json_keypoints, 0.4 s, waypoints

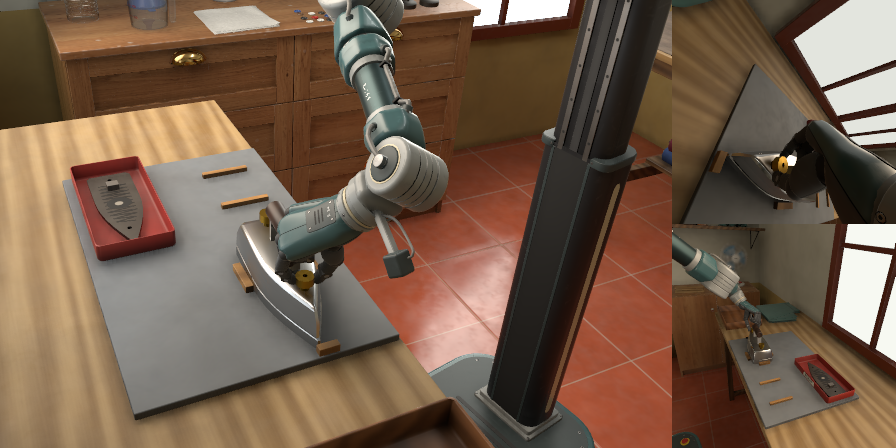R 522 21 93, -19 -32 -93, 87 -49 0, 8, tips 14 31 124, 15 64 125, 7 45 62, -10 43 56, -22 42 51. Base. Camera 946 622 669, -51 -66 -55, -81 59 5
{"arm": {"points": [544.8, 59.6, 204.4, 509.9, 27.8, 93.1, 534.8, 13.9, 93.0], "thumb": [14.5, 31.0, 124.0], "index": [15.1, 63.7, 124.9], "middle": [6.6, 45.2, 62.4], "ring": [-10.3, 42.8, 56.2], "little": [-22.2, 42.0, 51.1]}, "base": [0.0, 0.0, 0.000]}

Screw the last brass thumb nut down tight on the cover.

{"arm": {"points": [544.9, 59.7, 204.9, 513.6, 26.1, 93.6, 531.0, 16.2, 93.5], "thumb": [19.2, 60.9, 111.4], "index": [21.1, 34.5, 112.1], "ring": [-10.4, 43.0, 56.1], "little": [-21.6, 41.6, 51.1]}, "base": [-0.1, 0.1, 0.000]}
